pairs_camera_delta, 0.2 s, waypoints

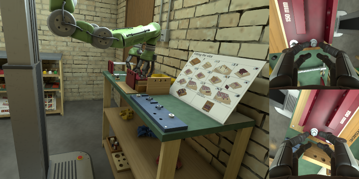R 60 -88 983, -18 92 34, 65 -15 74, 24, tips 18 -20 147, 18 20 146, -18 16 145, -18 -16 145. L -17 -145 1153, -21 96 19, -92 -13 -37, 23, tips 18 19 146, 18 -20 147, -18 -16 146, -18 15 145. Base. Camera 1153, 8 -95 -29

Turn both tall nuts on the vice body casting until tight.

R: position x=+4 y=+3 z=+13 rotation rx=+11.8 ry=-40.1 rz=-22.5 grip=-1 thumb thumb_x=+0 thumb_y=+0 thumb_z=+0 index index_x=+0 index_y=-1 index_z=+0 middle middle_x=+0 middle_y=+3 middle_z=+1 ring ring_x=+0 ring_y=-3 ring_z=+1 | L: position x=-11 y=+6 z=-8 rotation rx=+8.6 ry=-45.7 rz=-7.3 grip=+1 thumb thumb_x=+0 thumb_y=+0 thumb_z=-1 index index_x=+0 index_y=+0 index_z=+0 middle middle_x=+0 middle_y=-3 middle_z=+1 ring ring_x=+0 ring_y=+4 ring_z=+1 | base forward=+0 left=-1 turn_left=+0.0
